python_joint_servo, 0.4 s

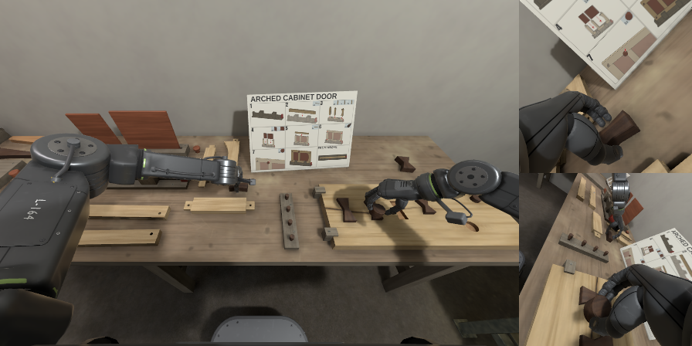R joints 72 90 -85 115 111 -50 -47, 408 -334 129, 0 0 -100, 50 86 0, 29, tips 12 17 104, 19 58 105, 5 59 106, -9 35 48, -18 35 43. L joints 87 26 -118 93 42 -53 91, 573 81 27, 0 0 -100, -100 4 0, 37, tips 13 -14 105, 20 -64 106, 5 -64 105, -8 -34 55, -18 -33 50. Torso joints 696. Base. Head 0 48. Camera 132 -1 584, 67 0 -74, 0 -100 0
right.servo_j([1.249, 1.574, -1.477, 2.001, 1.941, -0.864, -0.824])
right.gripper.move(0.029)
right.move_thumb(0.012, 0.017, 0.104)
right.move_index(0.019, 0.058, 0.105)
right.move_middle(0.005, 0.059, 0.106)
right.move_ring(-0.009, 0.035, 0.048)
right.move_little(-0.018, 0.035, 0.043)
left.servo_j([1.526, 0.459, -2.067, 1.627, 0.729, -0.925, 1.590])
left.gripper.move(0.037)
left.move_thumb(0.013, -0.014, 0.105)
left.move_index(0.020, -0.064, 0.106)
left.move_middle(0.005, -0.064, 0.105)
left.move_ring(-0.008, -0.034, 0.055)
left.move_little(-0.018, -0.033, 0.050)
torso.move(0.696)
base.move(0.000, 0.000, 0.000)
head.move(0.000, 0.836)

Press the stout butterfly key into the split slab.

right.servo_j([1.248, 1.572, -1.478, 1.998, 1.941, -0.862, -0.825])
right.gripper.move(0.015)
right.move_thumb(0.013, 0.025, 0.103)
right.move_index(0.019, 0.055, 0.104)
right.move_middle(0.005, 0.055, 0.104)
right.move_ring(-0.009, 0.036, 0.047)
left.servo_j([1.522, 0.458, -2.067, 1.624, 0.725, -0.924, 1.592])
left.gripper.move(0.026)
left.move_thumb(0.013, -0.020, 0.105)
left.move_index(0.020, -0.058, 0.106)
left.move_middle(0.005, -0.059, 0.105)
head.move(-0.001, 0.833)
